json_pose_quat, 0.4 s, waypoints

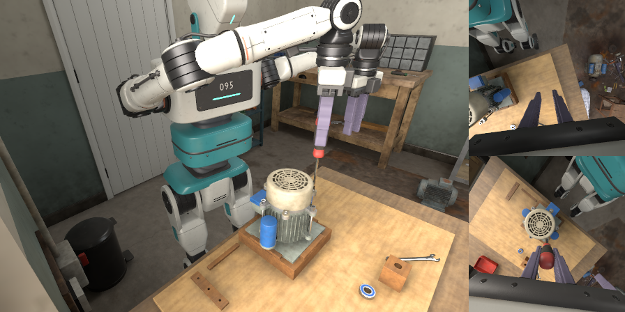R 459 61 329, 0 0 -100, -65 76 0, 29. L 399 289 270, 0 0 -100, 0 100 0, 30. Base. Camera 808 -420 597, -73 49 -49, 57 82 -2
{"right": {"position": [0.459, 0.061, 0.329], "rotation": [0.000, -0.345, 0.938, 0.000], "gripper": 0.029}, "left": {"position": [0.399, 0.289, 0.270], "rotation": [0.001, -0.002, -1.000, -0.001], "gripper": 0.030}, "base": [0.000, 0.000, 0.000]}

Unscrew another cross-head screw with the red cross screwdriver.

{"right": {"position": [0.459, 0.061, 0.334], "rotation": [0.001, -0.331, 0.944, 0.001], "gripper": 0.000}, "left": {"position": [0.400, 0.289, 0.270]}}
